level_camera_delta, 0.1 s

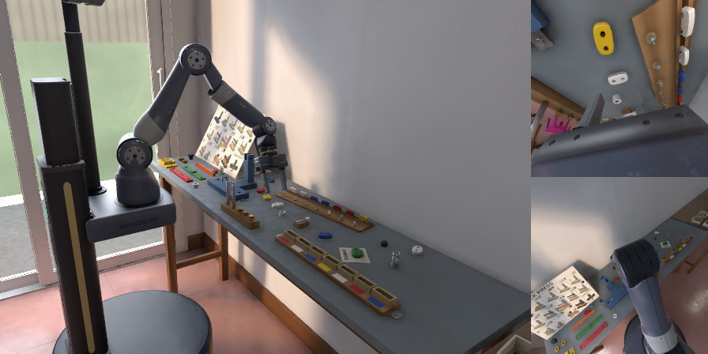R 45 505 1354, 20 91 -37, 88 0 48, 60. Base. Camera 570, 1 32 95, 100 -2 0

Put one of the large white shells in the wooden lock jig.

R500507499496500497500 B500500500
